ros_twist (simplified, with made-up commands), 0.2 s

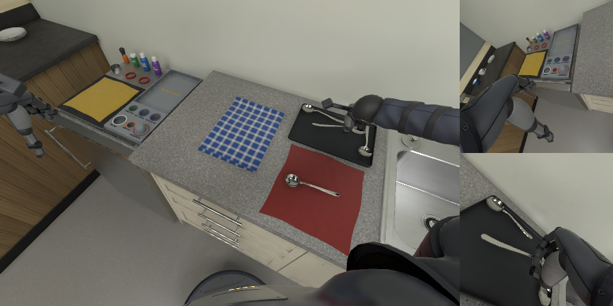R 519 -549 64, 0 -14 -99, 76 -64 9, 0, tips 18 37 106, 19 51 108, 7 44 66, -10 42 58, -21 41 53. L 526 311 264, 0 0 -100, -100 0 0, 96, tips 15 12 123, 21 -106 124, 4 -106 125, -13 -107 122, -28 -104 102. Base. Head -14 54. Camera 122 -18 616, 57 -14 -81, -24 -97 0

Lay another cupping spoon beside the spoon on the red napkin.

right_twist: {linear: {x: -0.205, y: 0.154, z: 0.011}, angular: {x: 0.10, y: -0.07, z: 0.03}}
right_gripper: {position: 0.000}
right_thumb: {thumb_x: 0.000, thumb_y: 0.000, thumb_z: 0.000}
right_index: {index_x: 0.000, index_y: 0.000, index_z: 0.000}
right_middle: {middle_x: 0.000, middle_y: 0.000, middle_z: 0.000}
right_ring: {ring_x: 0.000, ring_y: 0.000, ring_z: 0.000}
right_little: {little_x: 0.000, little_y: 0.000, little_z: 0.000}
left_twist: {linear: {x: 0.000, y: 0.000, z: 0.000}, angular: {x: 0.00, y: 0.00, z: 0.00}}
left_gripper: {position: 0.096}
left_thumb: {thumb_x: 0.000, thumb_y: 0.000, thumb_z: 0.000}
left_index: {index_x: 0.000, index_y: 0.000, index_z: 0.000}
left_middle: {middle_x: 0.000, middle_y: 0.000, middle_z: 0.000}
left_ring: {ring_x: 0.000, ring_y: 0.000, ring_z: 0.000}
left_little: {little_x: 0.000, little_y: 0.000, little_z: 0.000}
cmd_vel: {linear: {x: 0.000, y: 0.000}, angular: {z: 0.00}}
head: {pan: 0.00, tilt: 0.00}
